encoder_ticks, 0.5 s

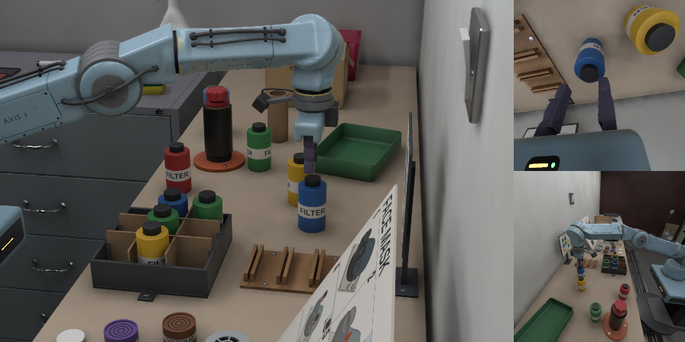R joints -14 66 8 24 -42 110 -18, 746 185 130, 0 0 -100, 0 100 0, 39. Torso joints 440. Camera 864 -1003 643, -16 90 -41, 99 17 -1
1893,2798,2135,2319,1566,3298,1838,39,440

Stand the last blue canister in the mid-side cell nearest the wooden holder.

1891,2812,2136,2308,1568,3291,1842,39,440
